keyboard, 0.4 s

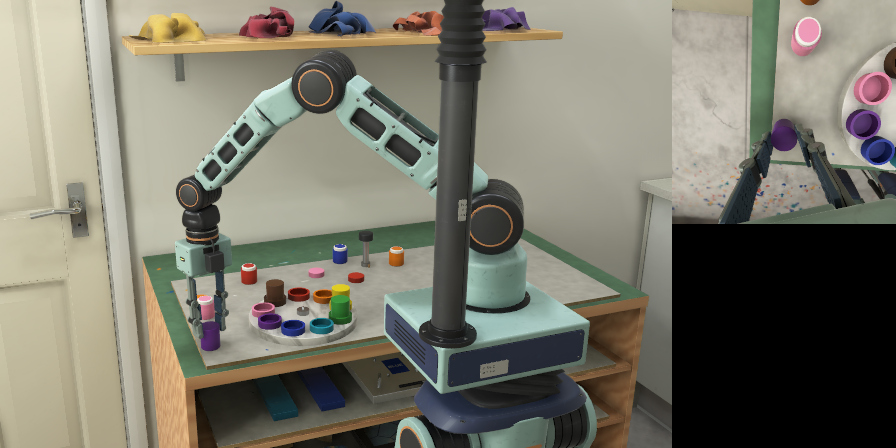R -261 683 1402, 1 100 0, 77 -1 64, 39. Base. Camera 1607, 0 32 95, 100 0 0

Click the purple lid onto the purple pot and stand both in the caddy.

> d53 r44 w32 x14
